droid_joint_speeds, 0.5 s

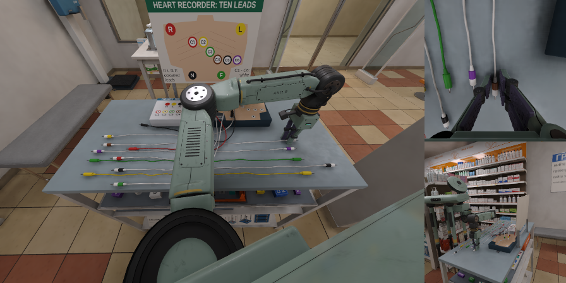R joints 13 99 82 95 -99 -97 0, 480 -465 899, 0 0 -100, 94 -33 0, 17. Torso joints 617. Base. Camera 228 -27 1343, 60 -23 -76, -36 -93 0

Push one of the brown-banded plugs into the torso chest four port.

[0.00, -0.01, 0.01, 0.00, 0.01, 0.01, 0.00, 1.00, 0.000, 0.000, 0.000, 0.000]
